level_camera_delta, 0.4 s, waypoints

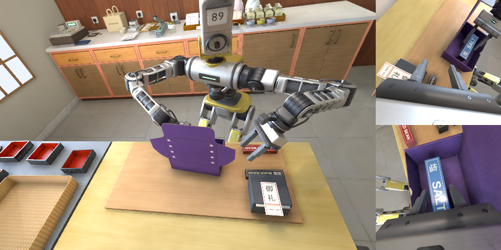R -54 630 530, 55 82 -16, -28 0 -96, 52. L 134 515 404, -64 76 -9, -14 0 99, 53. Base. Camera 700, -9 67 73, 99 13 0

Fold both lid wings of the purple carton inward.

R495475502
